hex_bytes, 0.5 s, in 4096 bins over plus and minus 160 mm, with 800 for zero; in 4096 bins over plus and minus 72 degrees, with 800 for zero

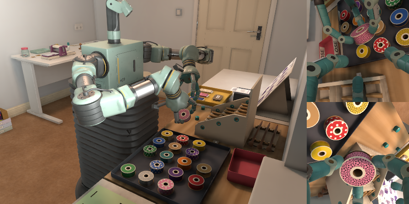R 130 444 924, 34 81 49, 29 -58 76, 48, tips 0 -32 146, 28 16 146, -28 16 146. L 169 398 1012, -2 66 -75, -93 27 26, 52, tips 0 53 147, 21 -12 147, -21 -12 147. Base. Camera 594, 0 39 92, 100 -1 0

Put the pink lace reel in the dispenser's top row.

74A92987877D8027A7C3480080080080080080080080080081280792F800800800A30800800800800800800800800800800800800
